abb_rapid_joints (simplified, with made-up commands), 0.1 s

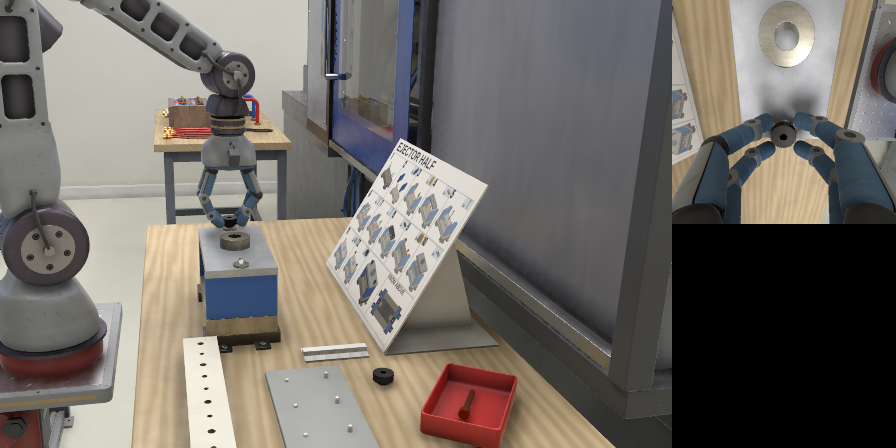R joints -16 -8 132 0 57 -167, 610 89 1001, -1 0 -100, -100 -6 1, 21, tips 18 -19 146, 18 19 146, -18 19 147, -18 -18 147. Torso joints 322. Base. Camera 504 -1166 1353, 23 93 -28, 97 -23 2
MoveAbsJ [-16.3,-8.1,131.7,0.3,56.6,-167.0], v10, fine, tool0;
g_MoveTo 21.3;
Set_thumb [18.2,-18.8,146.4];
Set_index [18.4,18.5,146.5];
Set_middle [-18.4,18.8,146.5];
Set_ring [-18.4,-18.4,146.5];
Set_torso [321.7];
Set_base [0.0,0.0,0.0];

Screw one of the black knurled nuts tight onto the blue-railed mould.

MoveAbsJ [-16.3,-8.1,131.7,0.3,56.6,-167.5], v10, fine, tool0;
g_MoveTo 13.7;
Set_thumb [18.2,-14.8,146.4];
Set_index [18.4,13.5,146.5];
Set_middle [-18.4,13.8,146.5];
Set_ring [-18.4,-13.4,146.5];
Set_base [0.0,-0.2,0.0];
